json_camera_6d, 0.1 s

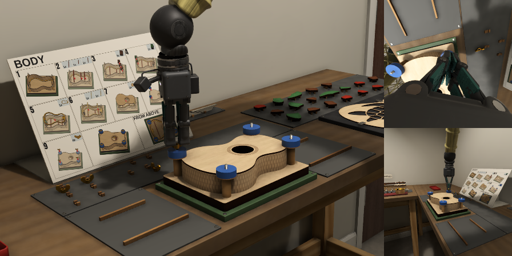R -32 18 1279, 4 95 32, -20 -31 93, 2. Base. Camera 1437, -4 -94 -33
{"arm": {"position": [-0.032, 0.018, 1.279], "rotation": [-0.980, 0.096, -0.175, -0.196, -0.310, 0.930], "gripper": 0.002}, "base": [0.000, 0.000, 0.000]}

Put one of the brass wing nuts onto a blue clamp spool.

{"arm": {"position": [-0.031, 0.022, 1.279], "rotation": [-0.986, -0.014, 0.168, 0.164, -0.328, 0.931], "gripper": 0.018}, "base": [0.000, 0.000, 0.000]}
